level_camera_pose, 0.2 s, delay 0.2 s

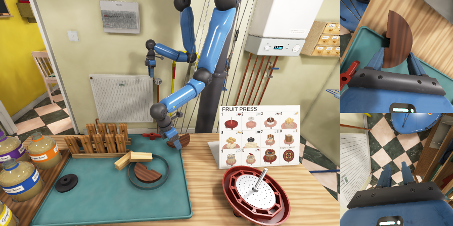R -130 417 1231, 0 100 0, 41 0 -91, 30. L 54 561 612, 39 91 13, 42 -5 -90, 63. Base. Camera 617, 2 53 85, 100 -5 0
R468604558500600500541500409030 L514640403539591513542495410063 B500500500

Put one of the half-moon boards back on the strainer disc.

L523630385538592509531496405053
